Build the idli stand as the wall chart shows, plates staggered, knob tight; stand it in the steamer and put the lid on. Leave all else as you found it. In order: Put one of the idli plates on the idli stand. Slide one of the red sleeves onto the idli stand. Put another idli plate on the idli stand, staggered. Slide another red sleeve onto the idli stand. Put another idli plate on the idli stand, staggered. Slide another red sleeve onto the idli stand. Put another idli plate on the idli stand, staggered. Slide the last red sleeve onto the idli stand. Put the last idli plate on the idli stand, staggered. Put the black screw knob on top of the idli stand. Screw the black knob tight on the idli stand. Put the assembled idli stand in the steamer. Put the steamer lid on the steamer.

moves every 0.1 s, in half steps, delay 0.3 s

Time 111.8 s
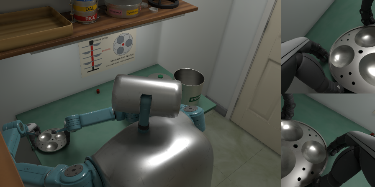C538 R421756480485599496474500596071t513503624i521590625m504589625e506698472 L384756472515599502516500401071t514496624i520410626m504411625e399694380

Rt505503501 Lt503499500i502501500
Rt503505500i501497500m500499500
R496494498t503510501i500494501m500497500 L505494501t504499500
R497486499t503516500i500490500m500495499 L508488502
R506474503500498500500 L515476503502498499500
R518466508500496500500t505511500i501492500 L527468507501496497500t504499500i502502500
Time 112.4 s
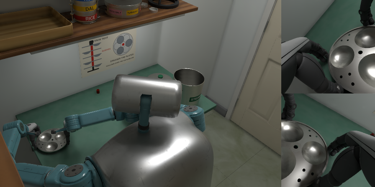C538 R420756480485599496474500596070t512503624i520589625m504588625e506698472 L384756472515599502516500401071t514496624i520410625m504411625e399694379

R541460518499490503500t505505500i501496500m500500501 L554462513499492498500
R562458531499486503500t505501500i501498500m500502500 L577460518500488500500t504499501i503502500
R578456538500484500500t505500500i501499500e581482580 L595456521500486500500
R584454537500482500500t505500500m500502500e587476575 L601456523501484497500t505498501
